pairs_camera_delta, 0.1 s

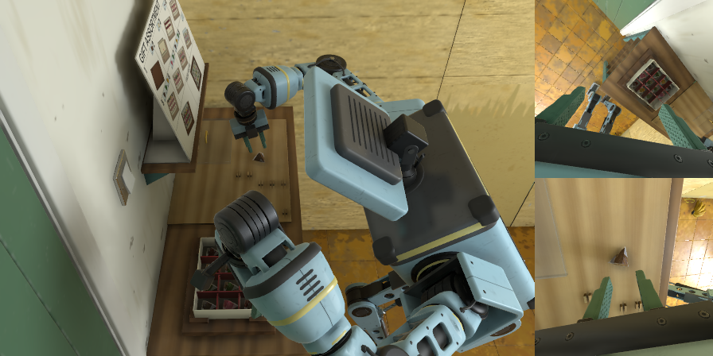R -34 -103 1585, 22 65 73, 95 -31 -1, 36. L -47 185 870, -8 59 80, -50 -72 48, 110. Camera 1150, -1 -69 -72

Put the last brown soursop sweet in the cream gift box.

R: position x=+0 y=+0 z=+21 rotation rx=+0.3 ry=+3.5 rz=+3.2 | L: position x=+0 y=+0 z=+0
